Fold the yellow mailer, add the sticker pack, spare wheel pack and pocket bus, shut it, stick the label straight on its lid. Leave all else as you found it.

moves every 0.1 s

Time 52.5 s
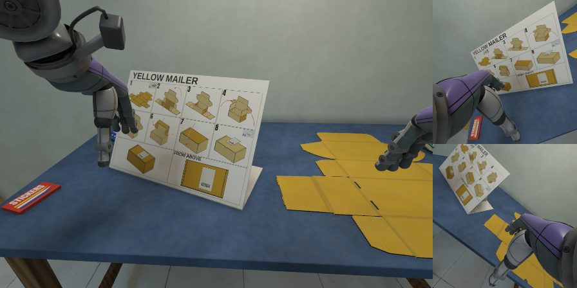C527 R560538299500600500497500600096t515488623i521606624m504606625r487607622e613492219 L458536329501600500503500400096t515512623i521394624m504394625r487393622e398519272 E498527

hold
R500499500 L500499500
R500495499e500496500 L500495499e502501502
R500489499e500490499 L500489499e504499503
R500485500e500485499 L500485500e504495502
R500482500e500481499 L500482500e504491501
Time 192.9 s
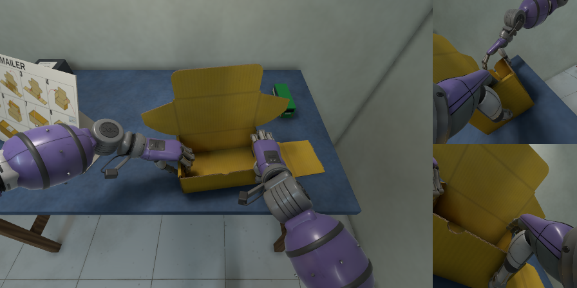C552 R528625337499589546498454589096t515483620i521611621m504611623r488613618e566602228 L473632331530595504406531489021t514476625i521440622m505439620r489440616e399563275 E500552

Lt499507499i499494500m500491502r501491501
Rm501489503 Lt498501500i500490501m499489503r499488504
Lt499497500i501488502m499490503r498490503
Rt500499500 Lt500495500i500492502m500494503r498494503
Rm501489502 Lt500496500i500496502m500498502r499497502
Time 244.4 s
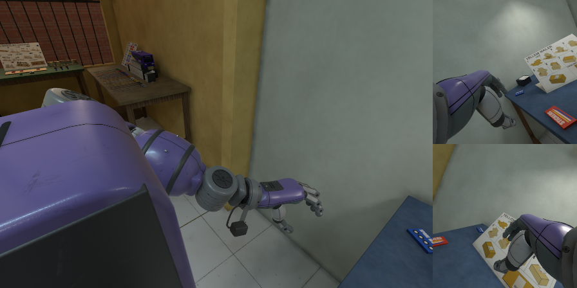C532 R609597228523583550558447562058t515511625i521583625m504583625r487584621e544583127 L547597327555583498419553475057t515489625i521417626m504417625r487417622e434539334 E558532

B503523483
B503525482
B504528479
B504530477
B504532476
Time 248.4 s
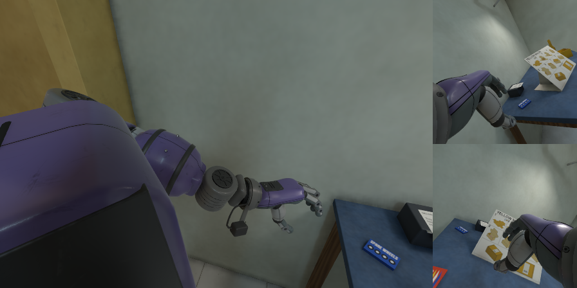C532 R609596228523583550558447562058t515511625i521583625m504583625r487584621e544583126 L547597327555583498419553475057t515489625i521417626m504417625r487417622e433539333 E558532

B527536466
B528536465
B527535466
B527536466
B526535467
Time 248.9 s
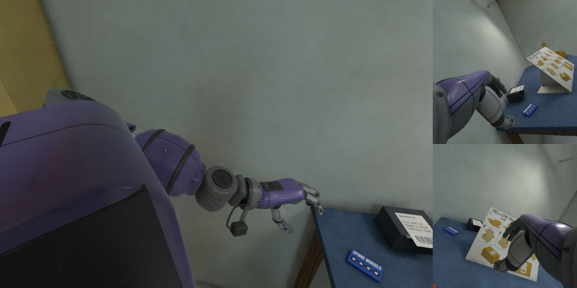C532 R609597228523583550558447562058t515511625i521583625m504583625r487584621e544583126 L547597327555583498419553475057t515489625i521417626m504417625r487417622e433539332 E558532

B524532469
B522530471
B520526474
B518523477
B515520481
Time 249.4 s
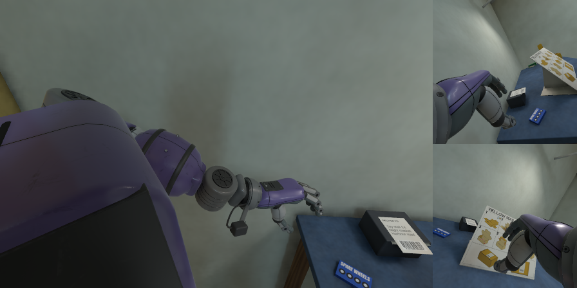C532 R609597228523583550558447562058t515511625i521583625m504583625r487584621e544583126 L547597327555583498419553475057t515489625i521417626m504417625r487417622e433539333 E558532

B512517485
B509513489
B505508493
hold
hold
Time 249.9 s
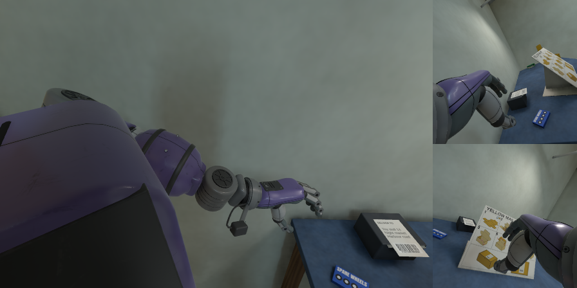C532 R609597228523583550558447562058t515511625i521583625m504583625r487584621e543583127 L547597327555583498419553475057t515489625i521417626m504417625r487417622e434539335 E558532

hold
hold
hold
hold
hold
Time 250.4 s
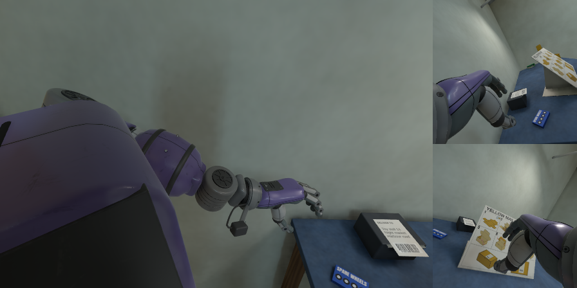C532 R609597228523583550558447562058t515511625i521583625m504583625r487584621e543583127 L547597327555583498419553475057t515489625i521417626m504417625r487417622e434539335 E558532

E498500
E483505
E456512
E422522
E391530
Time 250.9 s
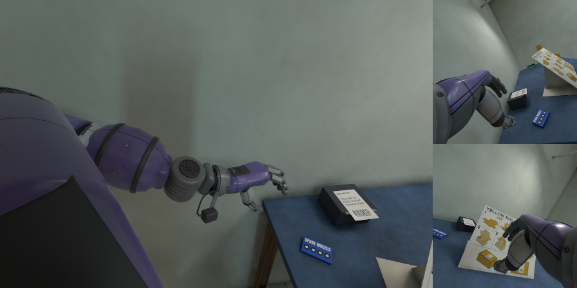C535 R606595252512583554543447573058t515511625i521583625m504583625r487584621e563581140 L524595336554583510426553458057t515489625i521417626m504417625r487417622e412538320 E546535

E370536
E362538
E368536
E388531
E419522
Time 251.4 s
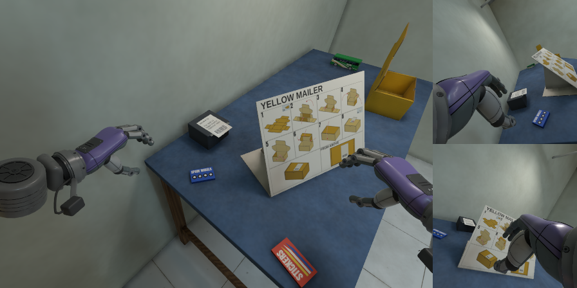C546 R566591317475583549487447584058t515511625i521583625m504583625r487584621e604577204 L449591330535583542469553421057t515489625i521417626m504417625r487417622e373534247 E506546

hold
hold
hold
hold
hold
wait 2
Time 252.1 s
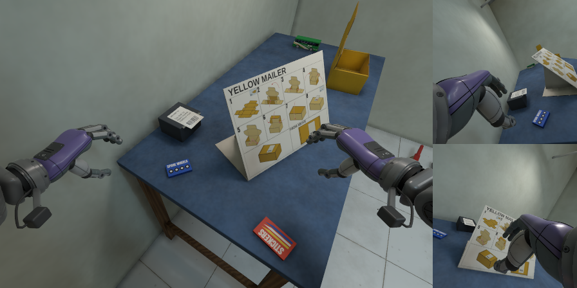C548 R556591325470583546478447582058t515511625i521583625m504583625r487584621e606577216 L439591325531583546478553418057t515489625i521417626m504417625r487417622e372533234 E500548

R496506496497505500500t500495500i500505500m500504500r500504500 L506507507497496501500t500504500i500496500m500496500r500496500
R493511492494510500500t500490500i500510500m500510500r500510500 L512514513493492502500t500509500i500491500m500490500r500490500
R491514490493512500500t500488500i500512500m500512500r500512500 L516518515491490502500
R490515489492514500500 L518520517490489502500
R489517488491516499500 L521522519489489503500
